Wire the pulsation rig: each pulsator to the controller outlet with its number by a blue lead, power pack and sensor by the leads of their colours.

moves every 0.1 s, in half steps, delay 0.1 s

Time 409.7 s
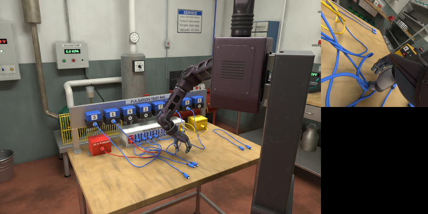C516 R528639527504600505599496488033t513517605i518563606m503562606r489562602l477565592e540544539

Rl500501500
Rt500498499
hold
R502494499
R502486499
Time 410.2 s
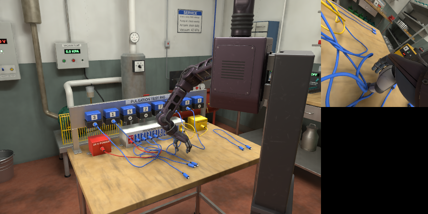C516 R528639527504600505599496488037t512514604i518564605m503564605r489564602l477566592e540544539

R500470497
R499458498t500501501
R499452498
R500456497
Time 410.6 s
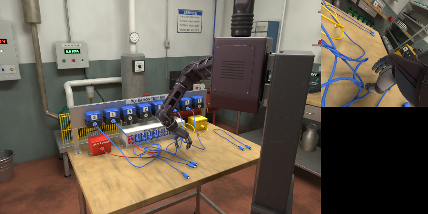C516 R528631527504600505599497488037t512514605i518564605m503564605r489564602l477566592e541538542

R500468497t500501500
R500482497
R500492497
hold
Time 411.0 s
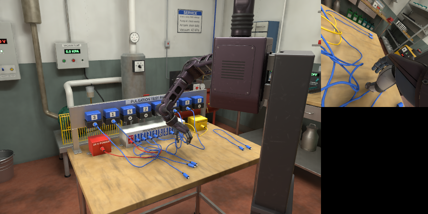C516 R528626527504600505599497488036t513515605i518564605m503564605r489564602l477566592e542535543

hold
Rt500502500i500499500m500498500r500499500
R500500497500504500500t500503500m500499500r500496500l500496500
R502500496500510500500t501508499i500496500m500498500
R507498493502522499500t500502500i500499500
R512496489502536499500t500505499i500497500m500497500e516498508
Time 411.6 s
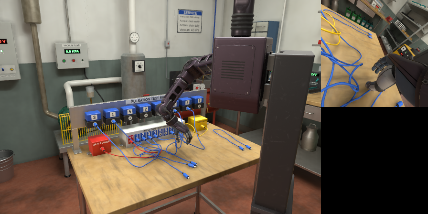C516 R529626527504600505598496483029t513520604i518561605m503562605r489561602l477563592e543535544

R515496484502552499500t500501500m500499500e527498513
R519496482502564499500t500499500m500499500e537498517
R521496482502570496500e548502519
R521494482502572496500e554500520
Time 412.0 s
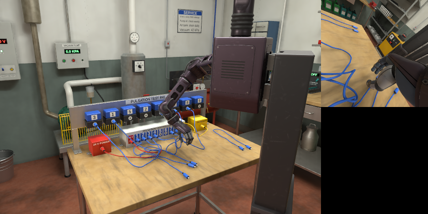C516 R532626524508600504584496445026t513521604i518559605m503560605r489560602l477562592e550535547

R520496480500572497500
R522496479500574497500t500499500
R522500479499574496500
R523502481499574496500
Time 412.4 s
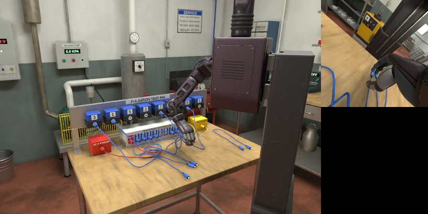C516 R537625520511599499544495410028t513519604i518559605m503560605r489560602l477562592e564535551

R523506481500574497500
R521510482499572498500
R522512479498574497500
R523512481498572497500
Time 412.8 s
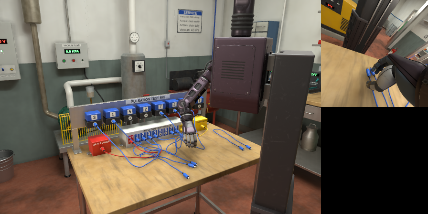C516 R542627516512599491484493401028t513519604i518559605m503560605r489560602l477562592e579535552

R522512479498572497500
R519514482497568500500
R510520480497556500500
R505524479499542498500
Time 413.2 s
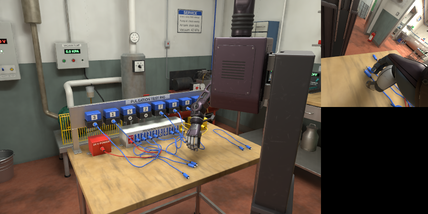C516 R546631512507599485440492421028t513519604i518559605m503560605r489560602l477562592e591536551

R496526481500526500500
R490524483500514500500
R491518487
R494508492
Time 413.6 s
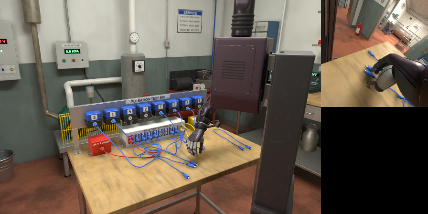C516 R545635509506598483430492429028t513519604i518559605m503560605r489560602l477562592e590540549

hold
R499500498
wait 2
R496504495
R491510491
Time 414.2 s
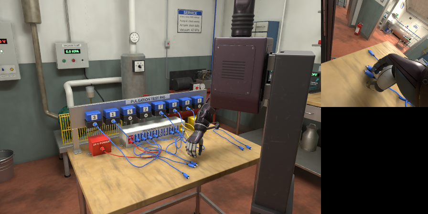C516 R544636508506598483430492429028t513519604i518559605m503560605r489560602l477562592e590541549

R484520485497500500500
R480528480496500498500
R483530483498500497500
R487528489
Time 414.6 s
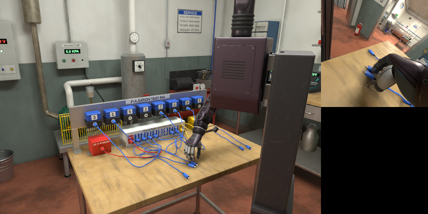C516 R541641505507598482430492429028t513519604i518559605m503560605r489560602l477562592e585546548

R493520493
R496512495
hold
hold
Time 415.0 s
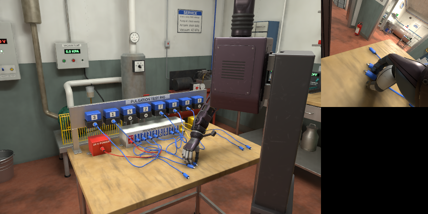C516 R540644505507598481430492429027t513519604i518559605m503560605r489560602l477562592e584549547

hold
hold
hold
Rt500499501
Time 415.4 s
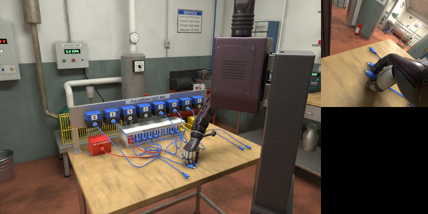C516 R540644505507598482430492429027t513519604i518559605m503560605r489560602l477562592e584549547

Rt500503501i500495500m500495500r500495500l500496500
Rt500504500
Rt500505500i500495500m500495500r500495500l500495500
Rt500506500i500495500m500495500r500495500l500495500
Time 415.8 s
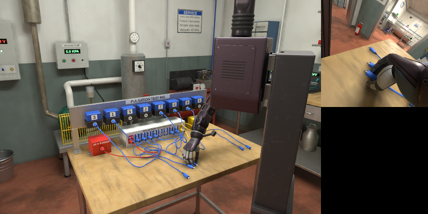C516 R540644505508598482430492429022t512520605i518555605m503555605r489555602l477558592e584549547

R498502497i500495500m500495500r500495500l500494500
Rt500506500i500495500m500494500r500495500l500494500
Rt500507500i500494500m500494500r500495500l500494500
Rt500508500i500494500m500494500r500495500l500494500
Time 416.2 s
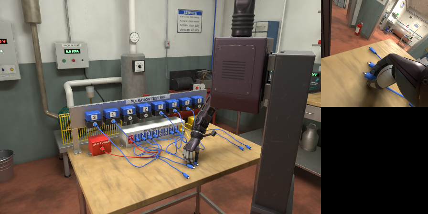C516 R540644505508598482430492429012t513524605i518549606m503549606r489549602l477551592e584549547

Rt500504499i500494500r500495500l500494500
Rt501511497i500496499m500498499r500494500l500494500
Rt501518494i499493496m500497497
Rt502524491i499491495m500496497
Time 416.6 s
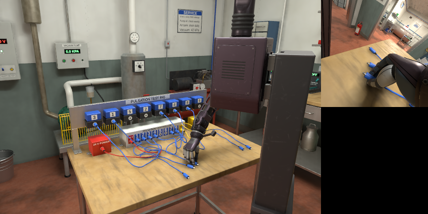C516 R540644504508598482430492429010t513525605i518547606m503547606r489543602l477544592e584549547

Rt502524492i499488495m501493497r501496499l500498500
Rr501497499
hold
R500502497
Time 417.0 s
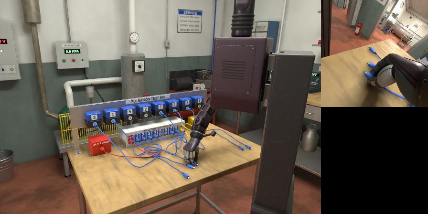C516 R540644505507598482430492429008t514526605i517548606m504547606r490542602l477542592e584549547

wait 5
R500498497
R500490497
R499478498502496499500t500519494i500489496m500494498
R495464504503486498500t500517495i500490497m500495498
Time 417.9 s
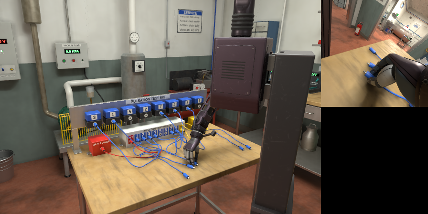C516 R540643504508598482430492429008t514527605i517548606m504547606r490542602l477542592e583547548

R490452507505472494500l500499500
R488446511511458492500t500519494i499488496m500494498
R485444516516446491500t500521492i499487495m500493497e442444515
R483442517519436492500t501523492i499486495m500492497e457454509
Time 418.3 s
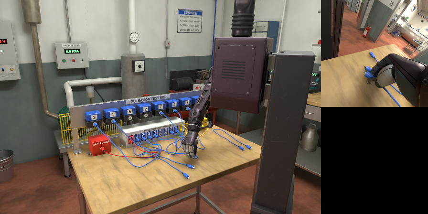C516 R538633507514599490449499414009t514526606i518548607m503547606r490542602l477541592e573535552

R484442519521432492500e466466505
R485444521524432495500e474478502
R485444521523432498500t501524491l500499499e480488500
R487444519523432501500e478480501
